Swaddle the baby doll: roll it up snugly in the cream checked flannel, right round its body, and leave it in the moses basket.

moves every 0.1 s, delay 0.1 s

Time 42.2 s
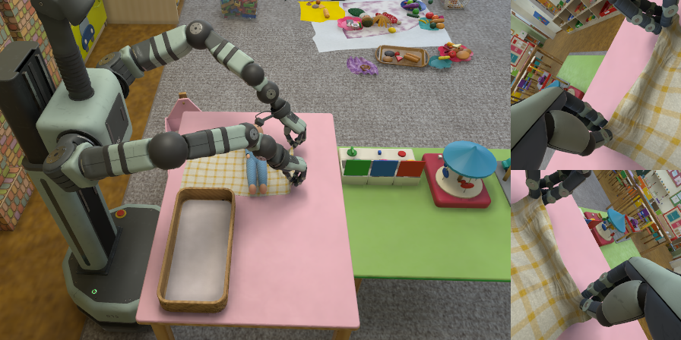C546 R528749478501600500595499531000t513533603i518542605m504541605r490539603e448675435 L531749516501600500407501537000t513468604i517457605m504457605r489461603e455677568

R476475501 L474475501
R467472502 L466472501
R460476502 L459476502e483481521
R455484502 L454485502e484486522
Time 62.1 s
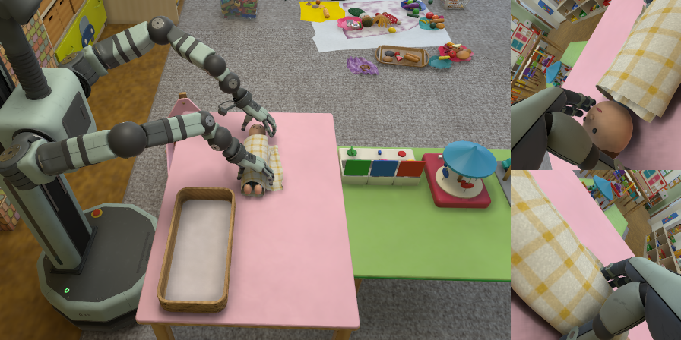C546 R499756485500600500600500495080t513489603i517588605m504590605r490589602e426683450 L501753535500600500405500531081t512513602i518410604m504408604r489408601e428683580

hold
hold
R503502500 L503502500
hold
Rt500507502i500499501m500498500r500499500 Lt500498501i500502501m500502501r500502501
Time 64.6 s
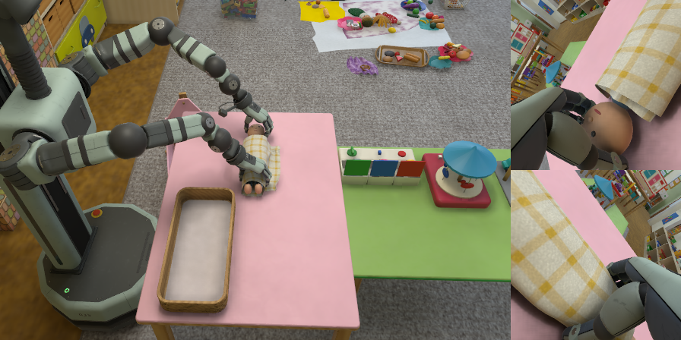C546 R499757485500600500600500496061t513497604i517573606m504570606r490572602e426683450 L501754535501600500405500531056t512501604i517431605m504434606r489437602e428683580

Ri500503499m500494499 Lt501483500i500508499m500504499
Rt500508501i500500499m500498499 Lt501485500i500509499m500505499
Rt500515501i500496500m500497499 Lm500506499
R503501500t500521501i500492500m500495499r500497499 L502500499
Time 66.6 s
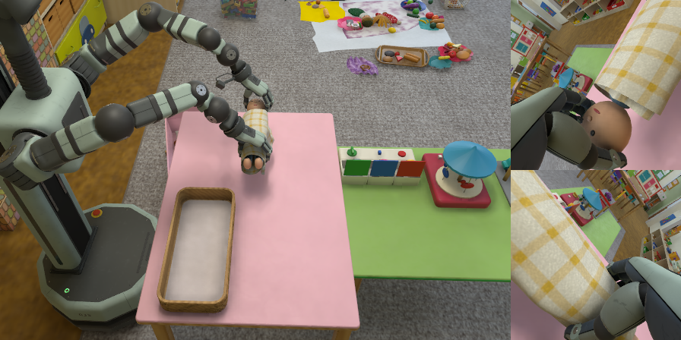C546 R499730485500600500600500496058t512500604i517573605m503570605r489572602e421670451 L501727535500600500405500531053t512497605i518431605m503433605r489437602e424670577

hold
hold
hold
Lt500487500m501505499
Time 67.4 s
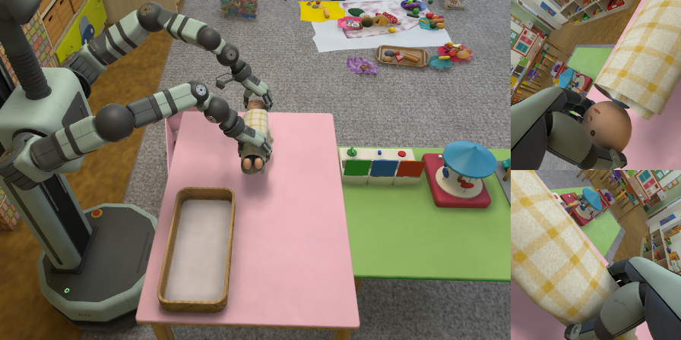C546 R499729485500600500600500496058t512501604i517573605m503570605r489573602e421670451 L501727535500600500405500530053t512497605i518431605m504433605r489437602e424670577

hold
hold
R498501491 L498501490
R492501481 L492501480500500500500e494493506
R486501469 L485500468
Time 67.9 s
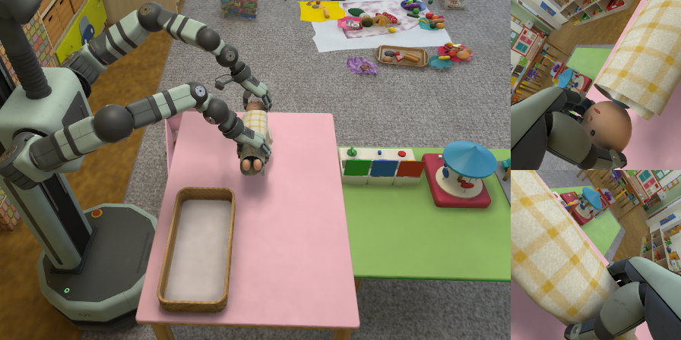C546 R498730483500600499600500495058t512501604i517573605m503570605r489573602e421669449 L500727533500600500405500530053t512497605i518431605m504433605r489437602e424669577

R482501461501500499500 L481501460500500499500
R480502457e479486444 L479501456
R479502457e476489448 L479502457
R479501457499500500500e472490450 L478502456500500500500
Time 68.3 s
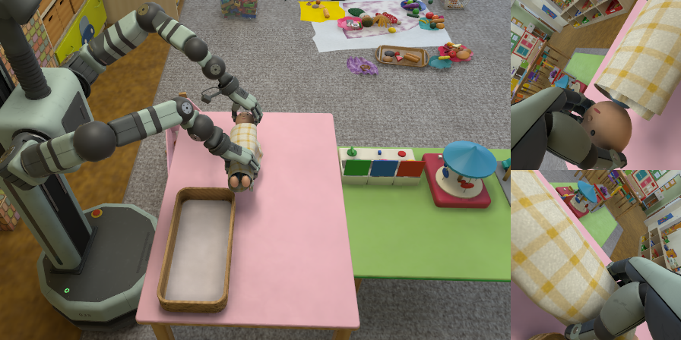C546 R488730464502600500600498496058t512501604i517573605m503570605r489573602e414665425 L490727514502600500405502530053t512497605i518431605m504433605r489437602e424667570

R479502458 L478502457
R479502458500500500500 L479502457500500499500
R479502457500500499500 L478502456
R478502456 L478501456
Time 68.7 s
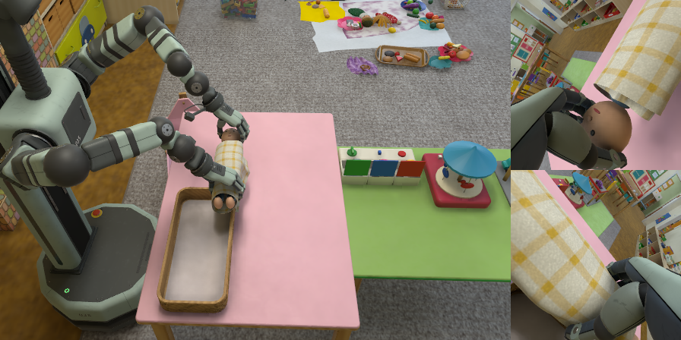C546 R479730447503600500600497496058t512501604i517573605m503570605r489573602e406664411 L481727498503600500405503530053t512497605i518431605m504433605r489437602e425665562

R478502457 L478502456500500500500e495491470
R479502457500500500500 L478502456
R479502458 L478502457499500500500
R479501458499500499500e455519464 L478502457499500499500
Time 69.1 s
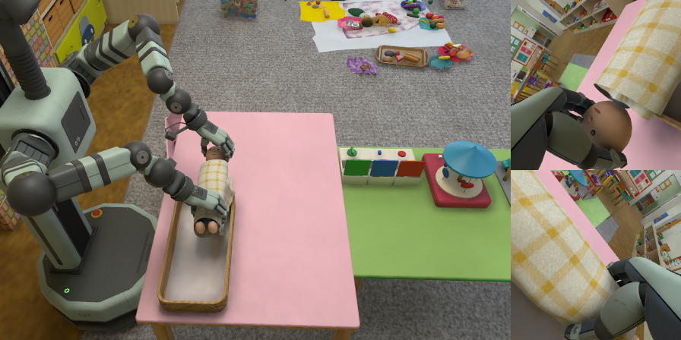C546 R467731426504600500600496496058t512501604i517573605m503570605r489573602e389669392 L469728476504600500405503530053t512497605i518431605m504433605r489437602e423663543

R478501458 L478502457
R479501459 L479502458
R481502462500500500500 L480502461500500500500
R486502470 L484502470
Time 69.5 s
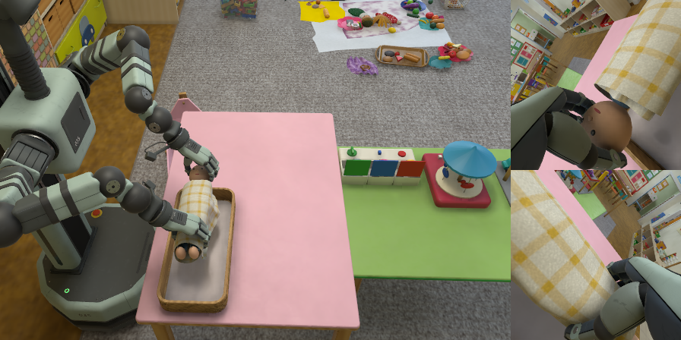C546 R458731410505600500600495496058t512501604i517573605m503570605r489573602e377676383 L460728460505600500405505530053t512497605i518431605m504433605r489437602e419663530

R490501480 L490501479e489500480
R497500491 L497501490e494500490
hold
hold
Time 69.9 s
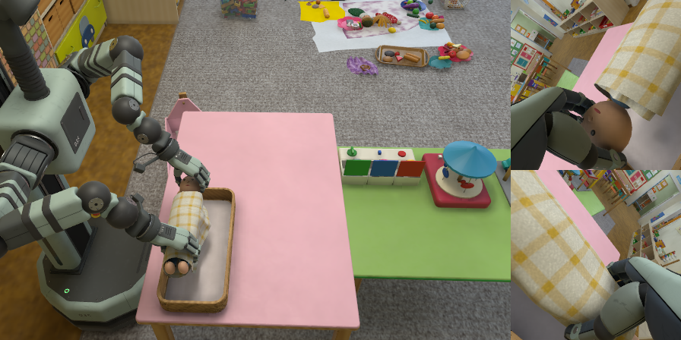C546 R454731402505600500600495497058t512501604i517573605m503570605r489573602e369682379 L456728452505600500405505529053t512497605i518431605m504433605r489437602e416666521

L501501500500500500500
hold
hold
R502501501r500498500
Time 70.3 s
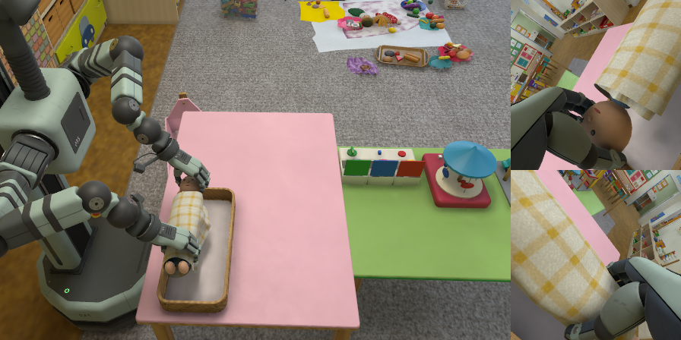C546 R454731402505600500600495497058t512501604i517573605m503570605r489573602e369682379 L456728452505600500405505529053t512497605i518431605m504433605r489437602e416666521

hold
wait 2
R503509500 L503509500
R504518500 L504519500
R505527500 L505528499
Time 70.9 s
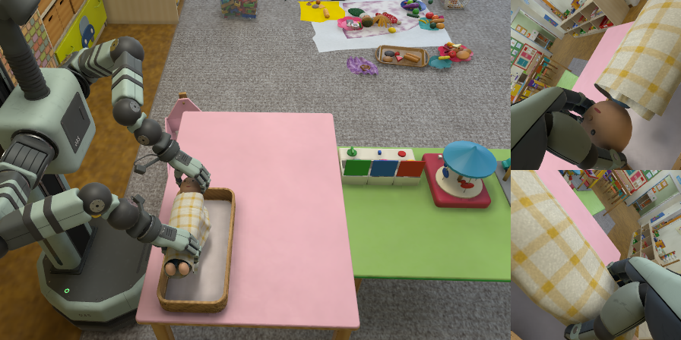C546 R454733402505600500600495497058t512501604i518573605m503570605r489573602e369683379 L456731452505600500405505529053t512497605i518431605m504433605r489437602e416666521

R506531500 L505531499
R507530500t501518500 L506530500
R509526500 L508526500
R512520500 L511521500
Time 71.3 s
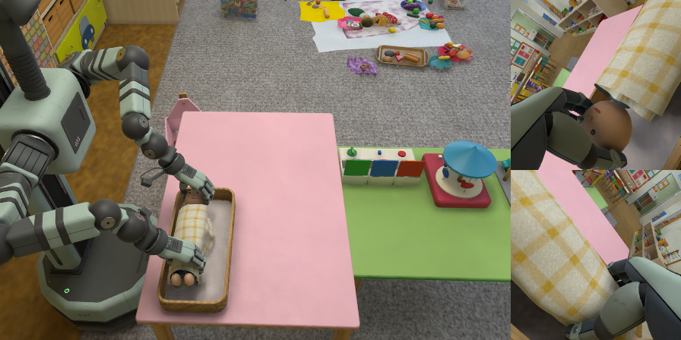C546 R456746402505600500600495497058t512501604i518573605m503570605r489573602e371686378 L458743452505600500405505529053t512497605i518431605m504433605r489437602e419672520

R514515500 L514516500
R516513500 L515513500
R515512500 L515512499
R511512500 L511513499
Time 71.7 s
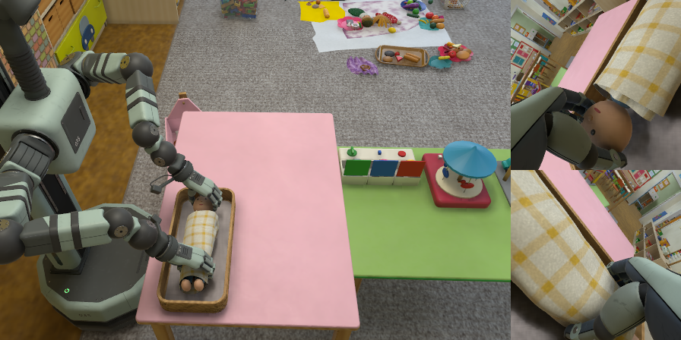C546 R462752402505600500600495497058t512501604i518573605m503570605r489573602e376686380 L463749452505600500405505529053t512497605i518431605m504433605r489437602e421677518

R506512500 L505513500
R503508500 L502508500
hold
L502502500
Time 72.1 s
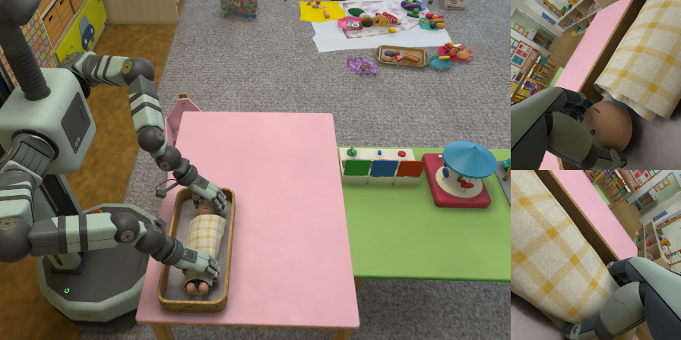C546 R464756402505600500600495497058t512501604i518573605m503570605r489573602e379686381 L465753452505600500405505529053t512497605i518431605m504433605r489437602e421680517

R502502500 L502502500500500500500
Lt499490500i499507500m500504500
Rt501512502i500495501m500499500r500502500 Lt500497500i500502500m500501500
Rt501500502i500505502m500509501r500508500 Lt500501500i500499500m500499500
R502502500t501493501i500509501m500515500r500513500 Lr500499500
Rt501492499i500510499m500514499 Lt500501500i500499500m500499500r500498500
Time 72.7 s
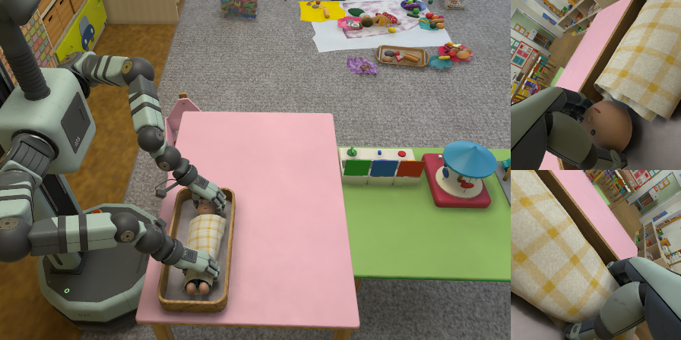C546 R464756402505600500600495497065t512499605i518579606m503575606r489578603e379686381 L465753452505600500405505529055t512498605i518430605m504432606r489437602e421680517

Rt501493499i500506499 Lt500501500i500499500m500499500
Ri500504499 L502502499t500503500i500497500m500497500r500496500
Rt500499500i500501500m500501500 Lt500507500i500492500m500492500r500491500
Ri500499500 Lt500509499i500488500m500485500r500485500
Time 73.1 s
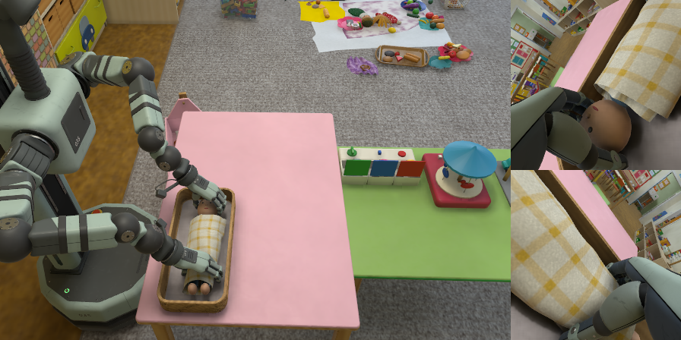C546 R464756402505600500600495496080t513491604i518588605m503586605r489586602e379686381 L465753452505600500405505529058t512500605i518428605m504431605r489435602e421681517

Lt500509498i500488500m500485500r500484500
Ri500499500 Lt500505499
Lt500502500r500492500
R502500500 L502500500
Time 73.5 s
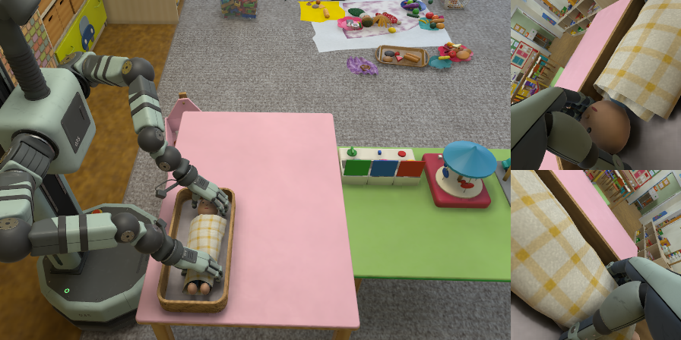C546 R464756402505600500600495496080t513492604i518586605m503587605r489586602e379686381 L465753452505600500405505529081t512510603i518414605m504415606r489418602e421681517

R502492500 L501492500499500498500t500498501
R502482500 L501483500499500496500t500498501
R501474501 L501474500498500495500e494478505
R501470501 L500470500498500495500e493477507
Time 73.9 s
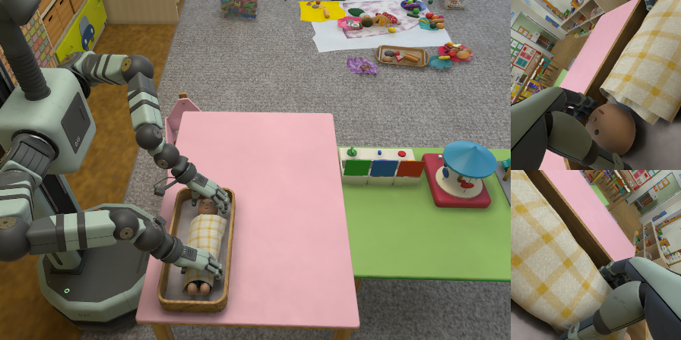C546 R464750402505600500600495496080t513492604i518586605m503587605r489586602e378684381 L465748452509600499405509529081t512508604i518414605m504414606r489414602e421676519

R500468501 L499468501498500494500
R497467500 L495467500498500494500
R489466501 L487466500499500496500
R481464501 L480464500
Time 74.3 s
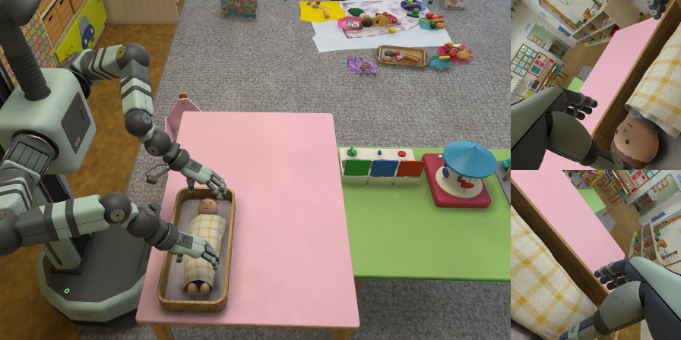C546 R463738402505600500600495496080t513492604i518586605m503587605r489586602e376680381 L464735452517598496406518529081t512507604i518414605m504414606r489414602e419670521

R474462501 L474463501
R471462502 L471463501
R471464502 L471464501e481475503
R473467501 L473467501e485482502
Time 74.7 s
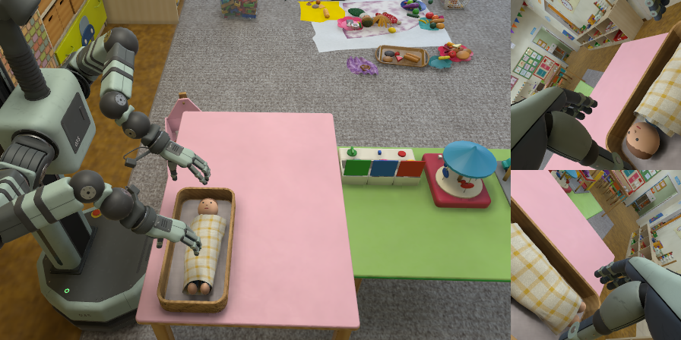C546 R451721402506600500600494496080t513492604i518586605m503587605r489586602e367679379 L453718452519598496406519529081t512508604i518414605m504414606r489414602e412659523

R480474501 L480475501e486486500
R488483501 L487484501e488489499
R496492502 L495492500e491492498
hold
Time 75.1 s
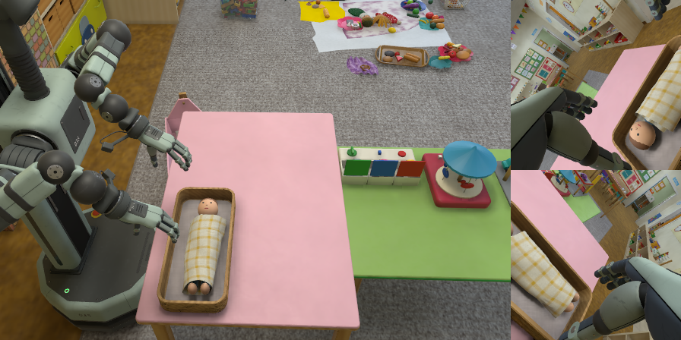C546 R441709402506600500600494496080t513492604i518586605m503587605r489586602e362678379 L443706453519598496406519529081t512508604i518414605m504414606r489414602e409655524

hold
L501502500
hold
hold
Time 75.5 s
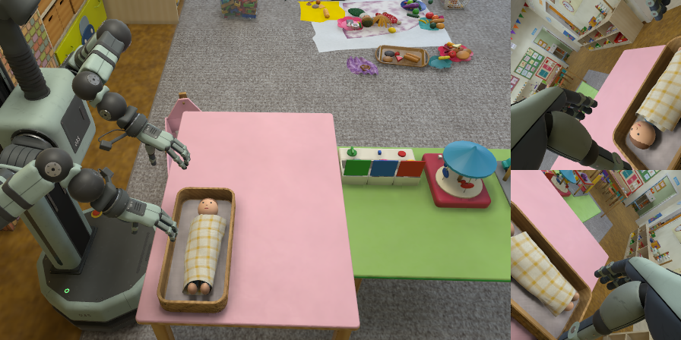C546 R441709402505600500600495496080t513492604i518586605m503587605r489586602e362678379 L443706453519598496406519529081t512508604i518414605m504414606r489414602e409655524

hold
hold
hold
hold
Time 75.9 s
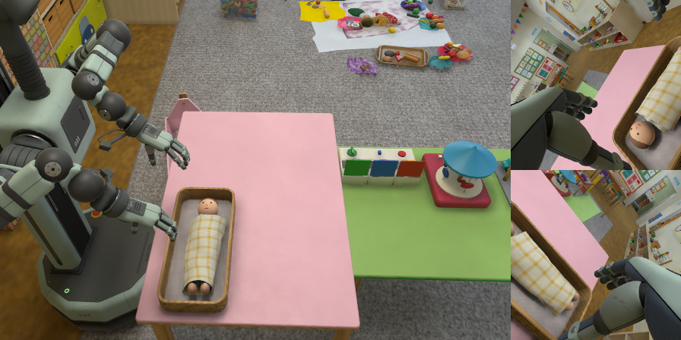C546 R441709402505600500600495496080t513492604i518586605m503587605r489586602e362678379 L442706453519598496406519529081t512508604i518414605m504414606r489414602e409655524

hold
hold
hold
hold
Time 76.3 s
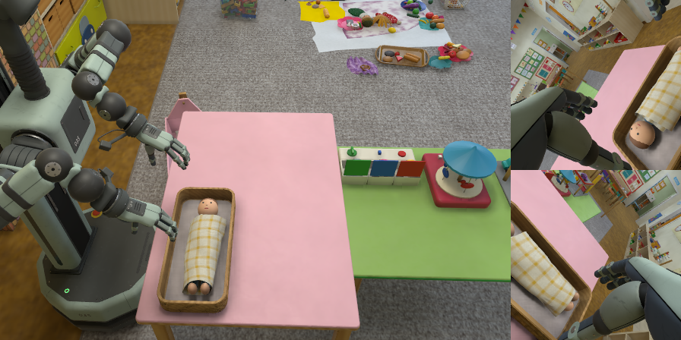C546 R441709402505600500600495496080t513492604i518586605m503587605r489586602e362678379 L442706453519598496406519529081t512508604i518414605m504414606r489414602e409655524

done
